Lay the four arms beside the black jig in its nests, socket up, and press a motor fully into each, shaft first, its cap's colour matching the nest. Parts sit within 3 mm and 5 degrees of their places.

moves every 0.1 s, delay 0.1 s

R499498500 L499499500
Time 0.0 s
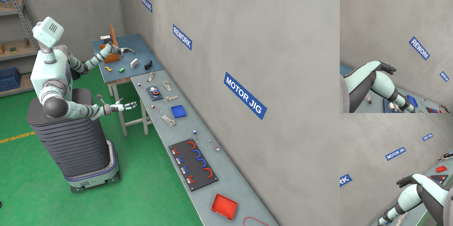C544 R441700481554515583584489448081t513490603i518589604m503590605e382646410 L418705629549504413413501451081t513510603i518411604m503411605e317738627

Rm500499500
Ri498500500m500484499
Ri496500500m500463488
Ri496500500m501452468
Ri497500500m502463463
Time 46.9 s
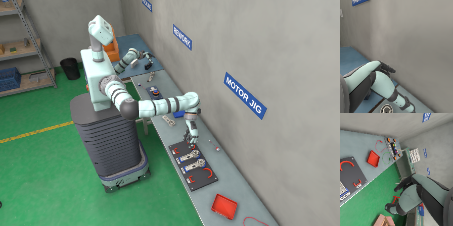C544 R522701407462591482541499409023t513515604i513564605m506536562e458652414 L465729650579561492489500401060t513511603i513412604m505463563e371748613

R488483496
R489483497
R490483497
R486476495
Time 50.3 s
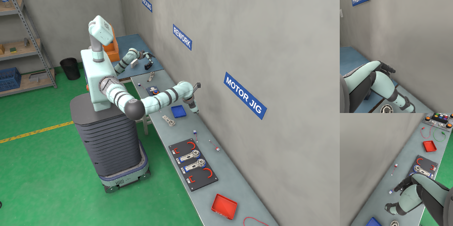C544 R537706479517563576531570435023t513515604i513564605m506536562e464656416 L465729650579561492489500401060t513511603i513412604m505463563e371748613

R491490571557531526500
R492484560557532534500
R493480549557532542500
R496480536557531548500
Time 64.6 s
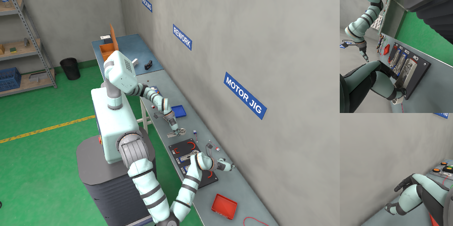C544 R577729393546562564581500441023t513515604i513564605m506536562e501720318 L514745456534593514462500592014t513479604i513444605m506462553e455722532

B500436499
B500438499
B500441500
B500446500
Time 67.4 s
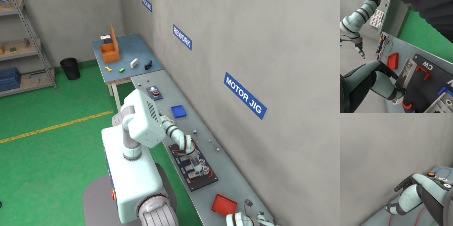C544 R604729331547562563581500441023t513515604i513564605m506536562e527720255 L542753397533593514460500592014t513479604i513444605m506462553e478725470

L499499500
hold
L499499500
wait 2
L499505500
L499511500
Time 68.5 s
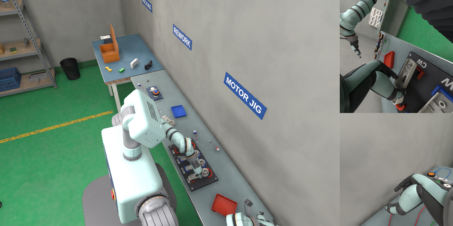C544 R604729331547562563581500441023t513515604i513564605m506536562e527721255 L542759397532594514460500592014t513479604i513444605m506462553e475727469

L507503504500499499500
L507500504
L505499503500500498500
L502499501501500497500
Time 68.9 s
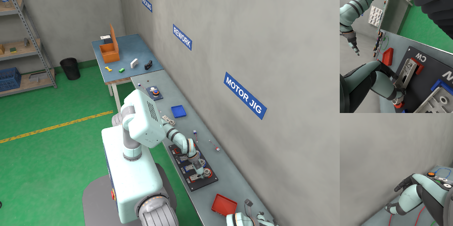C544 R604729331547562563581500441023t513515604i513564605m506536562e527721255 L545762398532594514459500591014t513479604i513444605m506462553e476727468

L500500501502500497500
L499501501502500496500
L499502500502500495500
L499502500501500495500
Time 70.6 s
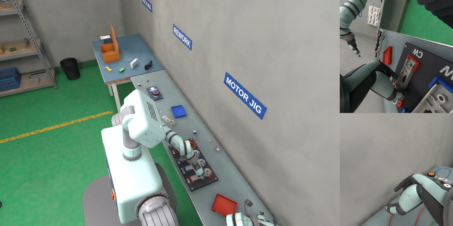C544 R604729331547562563581500441023t513515604i513564605m506536562e527721255 L546763399542589518460501591017t512482604i513442605m506462553e473730467

Lt500505500i500494500m500501503
Li500494500m500500505
Lt501504500i500494500m500500505
Lm500500505
Lm500500504
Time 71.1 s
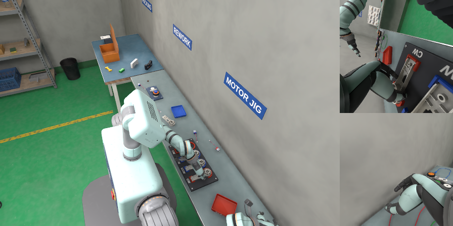C544 R604729331547562563581500441023t513515604i513564605m506536562e527721255 L546763399542589518460501591024t512486604i513436605m506463557e472730467

L499499500i500501500m500501504
Lt501496500i500504500
L499498500t501490499i501509499m500501499
L499497500t501492499i501506499m500500497
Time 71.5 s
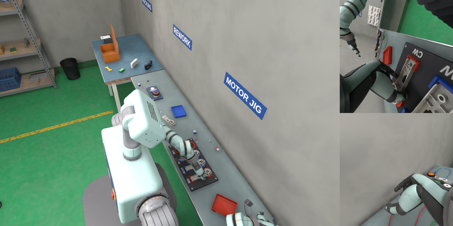C544 R604729331547562563581500441023t513515604i513564605m506536562e527721255 L546763399542589518460501591025t512487604i513435605m506463562e473730467

L499496500t500501500i500498500m500500501
L499496500
Lt499506501
Lt500503500
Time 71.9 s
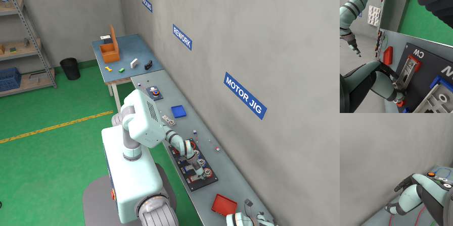C544 R604729331547562563581500441023t513515604i513564605m506536562e527721255 L546763398542589518460501591019t513483604i513438605m506464562e473730467

Lt500501500
hold
L498494500t500504500i500496500
L497485499
L495475500500500501500
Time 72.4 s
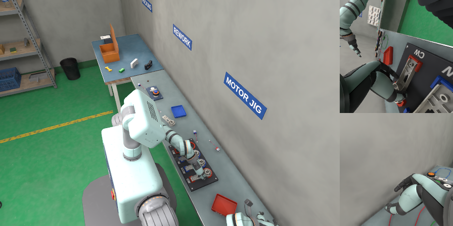C544 R604729331547562563581500441023t513515604i513564605m506536562e527721255 L546762398542589518460501591024t512486604i513436605m506464563e473730468

L493468502499499501500
L489470514495494505500e497488513
L484479532489486511500
L480488547484481515500
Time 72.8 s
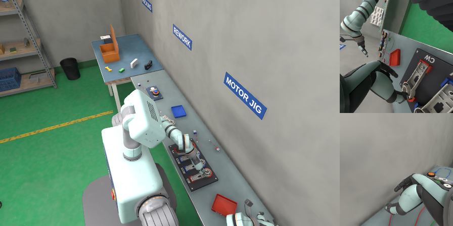C544 R604729331547562563581500441023t513515604i513564605m506536562e527721255 L543750401538591516456502590029t512489604i513432605m506464563e474725471

L478494555482478517500
L477497557482477518500
L477498557481477517500
L477498557481477515500e447469516
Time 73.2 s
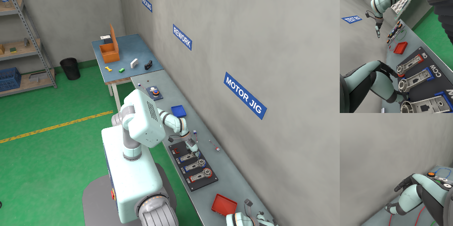C544 R604729331547562563581500441023t513515604i513564605m506536562e527720255 L533747423511599499429509570029t512489604i513432605m506464563e456714485

L476498557481476513500e449469510
L475498557482476511500e452470505
L475499557482476509500
L475499557482475507500
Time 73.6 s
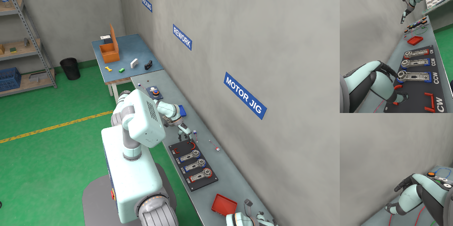C544 R604729331547562563581500441023t513515604i513564605m506536562e527721255 L522746447497596471407508537029t512489604i513432605m506464563e433700490

L474499557482475506500
L473500556483476504500
L473500555484476501500
L473500555485476499500
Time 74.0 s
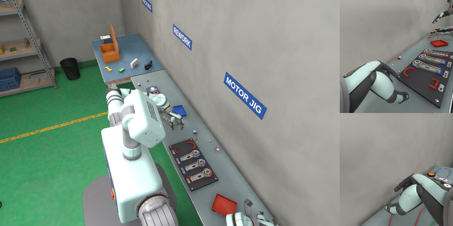C544 R604729331547562563581500441023t513515604i513564605m506536562e527721255 L511746472505584445400505498029t512489604i513432605m506464563e416692487

L472500555486476498500e476519482
L472500554487476497500e480528480
L472501553487476495500e486533479
L474506548489478495500e493534481
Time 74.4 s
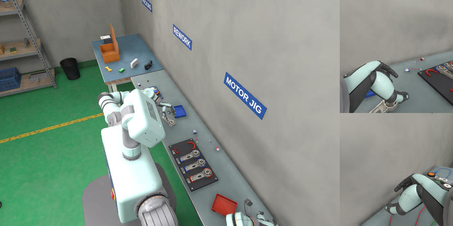C544 R604729331547562563581500441023t513515604i513564605m506536562e527720255 L501744496530569435408503461029t512489604i513432605m506464563e406699479

L478512539491481496500e500530485
L485516526493487498500e505526489
L494516510e507520493
L499513500500499500500e505514495
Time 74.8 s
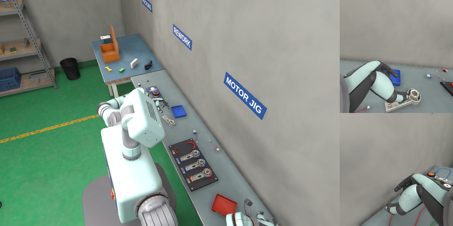C544 R604729331547562563581500441023t513515604i513564605m506536562e527720255 L492748515552557437423501437029t512489604i513432605m506464563e405711473

L500507498
hold
L500500498
hold
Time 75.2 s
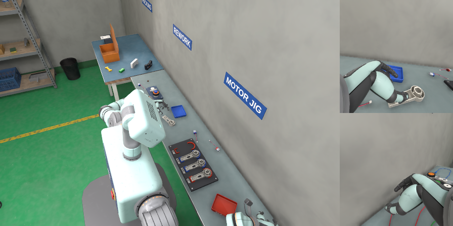C544 R604729331547562563581500441023t513515604i513564605m506536562e527721255 L492752515553557437423501436029t512489604i513432605m506464563e407715472

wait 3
L499498499
hold
L499498498
hold
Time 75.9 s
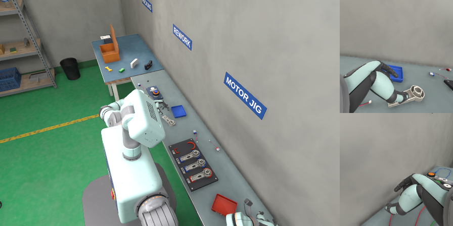C544 R604729331547562563581500441023t513515604i513564605m506536562e527721255 L492752515553557437423501436029t512489604i513432605m506464563e407715472

hold
hold
L502506496
L505514492
L507521490
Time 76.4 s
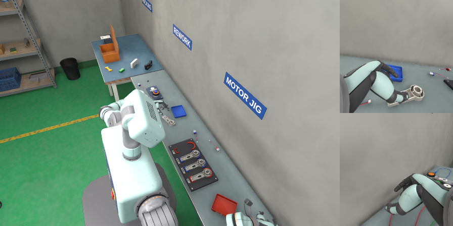C544 R604729331547562563581500441023t513515604i513564605m506536562e527721255 L492754514553557437423501436029t512489604i513432605m506464563e407716471

L509524489
L509520488500501500500
L509513488
L507509489500500501500
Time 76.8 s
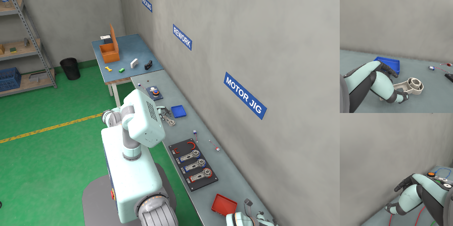C544 R604729331547562563581500441023t513515604i513564605m506536562e527721255 L496764509553557437423501436029t512489604i513432605m506464563e410722469

L505505492
L502502495
hold
hold
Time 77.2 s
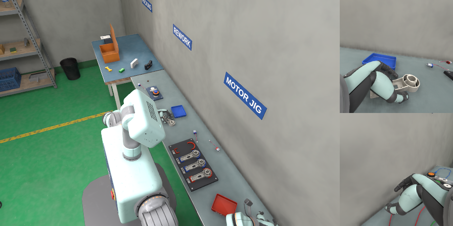C544 R604729331547562563581500441023t513515604i513564605m506536562e527721255 L499767506552557437423500436029t512489604i513432605m506464562e411724467

Lt501496500i500503500
Lt501494500i500505500
Lt500494500
Lt500495500i500505500
Lt500496500i500505500
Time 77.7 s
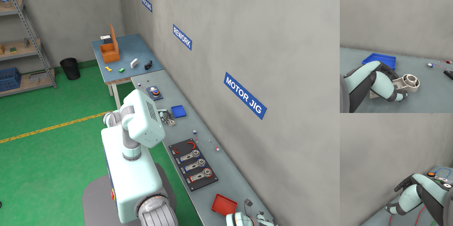C544 R604729331547562563581500441023t513515604i513564605m506536562e527721255 L499767506552557437423500436022t513485604i513436605m506464562e411724467

Lt500496500
Lt500496500i500505500
Lt500496500i500504500
Lt500496500i500502500
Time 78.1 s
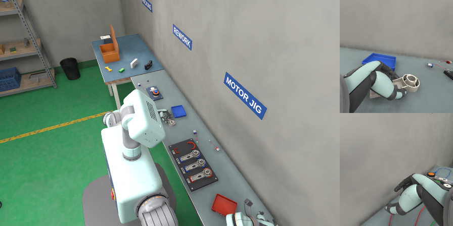C544 R604729331547562563581500441023t513515604i513564605m506536562e527721255 L499767506552558437423500436015t513480604i513441605m506464562e411724467

Lt500496499i500504499
Lt500492498i501509498m500500498
Lt501487496i502513496m500500497
hold
Lt501487496i502514496m500500497
Lm500500497
Lt500491498i500509498
Lm500500497
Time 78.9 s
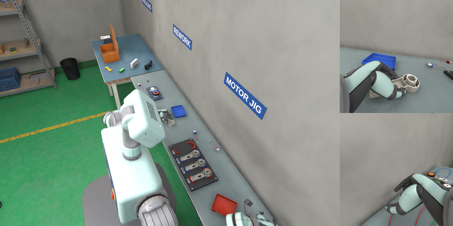C544 R604729331547562563581500441023t513515604i513564605m506536562e527721255 L499767506552557437423500436013t513479604i513443605m506463558e411724467

L500497500t500494499i500506499
L499489501m500500497
L498479500500499500500m500499498
L500473489500492500500m500499499
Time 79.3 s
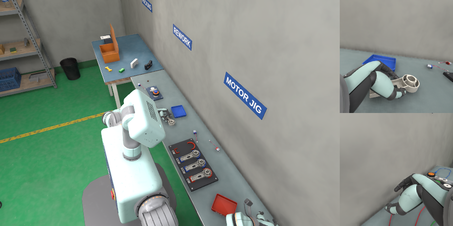C544 R604729331547562563581500441023t513515604i513564605m506536562e527721255 L499764506552557437423500436014t513479604i512443605m506463555e410723468

L504471478500486501500
L506479475500485500500
L508490477501487500500t501492498i502508498e483476502
L509496481501488501500t501490498i502510498m500500499e491464515
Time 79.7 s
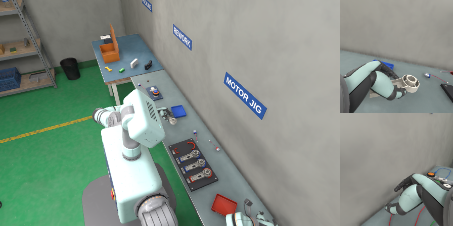C544 R604729331547562563581500441023t513515604i513564605m506536562e527721255 L501755498563558448437499423014t513479604i512443605m506462554e399715466

L514491475499492497500t500492498i501508498e508439536
L512492476499491497500t500494499i500506499e527422547
L510497480500485500500t501493499e540438539
L522495475501475501500t501494499m500500501e541483525
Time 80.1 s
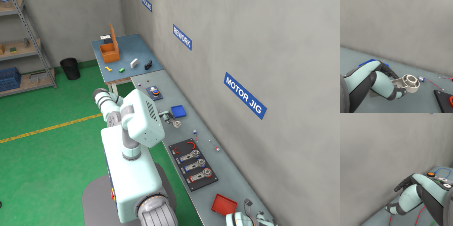C544 R604729331547562563581500441023t513515604i513564605m506536562e527721256 L506753489571557458449500414014t512479604i513443605m506462553e403689480

L532493466501468502500t501493499i501507499
L531495457501467504500t501492499i502509498
L527494450501469503500t501490498i502511497e542599479
L516494443500470503500t501488497i502512496m500500499e551601461
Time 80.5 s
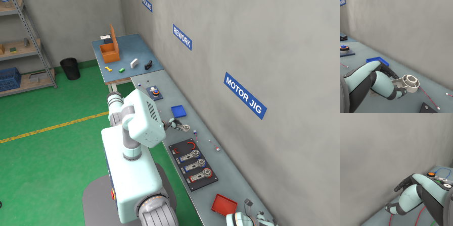C544 R604729331547562563581500441023t513515604i513564605m506536562e527721256 L520751474580559495493501400014t513479605i513443606m506462554e418699486

L504494439500472502500t501487496i502513496e552592442
L498496441499476501500t501486496e537580421
L495501448499479501500e514567399
L494506469500486501500e500537424
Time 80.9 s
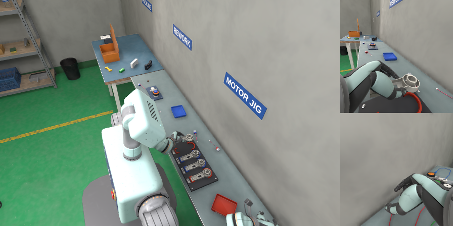C544 R604729331547562563581500441023t513515604i513564605m506536562e527721256 L523749449575562524530500405013t513479604i514443605m506462553e438740461

L494510489
L497510500501498500500t501491498i500509498
L498506503t501494499i500505499
L499502502500499500500
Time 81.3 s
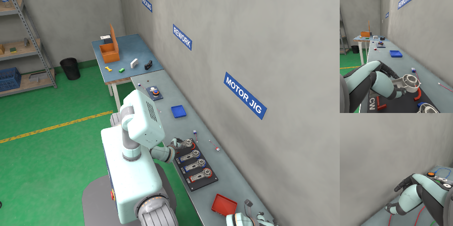C544 R604729331547562563581500441023t513515604i513564605m506536562e527721256 L521753443572562531539500408013t513479604i513443605m506462553e438749442

Lm500500501
hold
hold
hold
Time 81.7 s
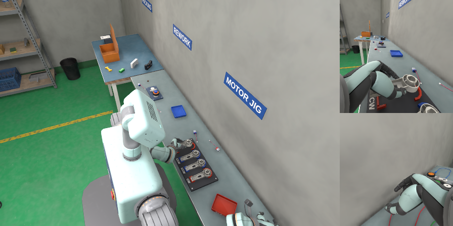C544 R604729331547562563581500441023t513515604i513564605m506536562e527721255 L521753443572562531540500408014t513479604i513443605m506462554e438749442

hold
hold
hold
L498499501
hold
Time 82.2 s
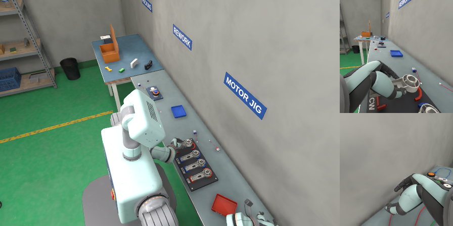C544 R604729331547562563581500441023t513515604i513564605m506536562e527721256 L521753443572562531540500408014t513479604i513443605m506462554e438749442

L499499501
hold
hold
L499505501
L498512501
